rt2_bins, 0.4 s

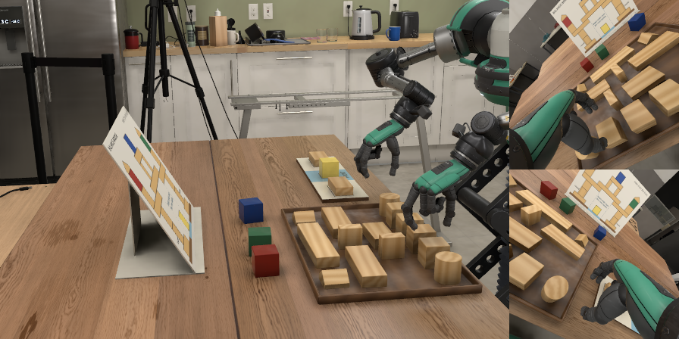R 384 -30 102, 0 1 -100, 100 -1 0, 55, tips 16 11 125, 24 82 125, 7 82 125, -10 41 66, -22 39 60. L 387 339 101, 0 0 -100, -100 1 0, 56, tips 15 -11 125, 24 -82 126, 6 -83 126, -10 -40 66, -21 -39 60. Base. Camera 872 1543 580, -10 -96 -28, -99 11 -2

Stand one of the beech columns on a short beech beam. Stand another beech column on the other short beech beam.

0 121 172 115 128 128 128 108 128 128 128 128 128 128 128 128 128 128 128 128 128 128 128 121 182 116 128 128 128 105 128 128 128 128 128 128 128 128 128 128 128 128 128 128 128 128 128 128
